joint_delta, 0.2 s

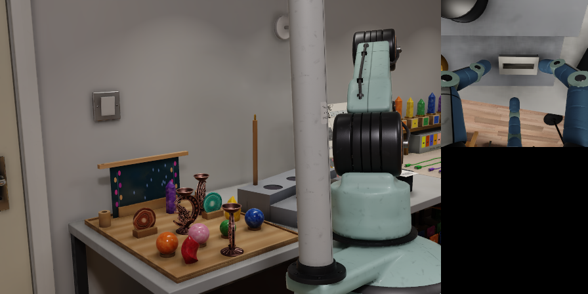R joints 58 55 70 12 51 42, 354 -533 51, 11 2 -99, -30 -95 -6, 77, tips 0 -46 147, 41 23 147, -40 23 146. Torso joints 319. Base. Camera -537 757 469, 78 -60 -18, -62 -79 -2

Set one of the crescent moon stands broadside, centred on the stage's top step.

R483448578503472510484t500507500i493496499m507496500 B500500500
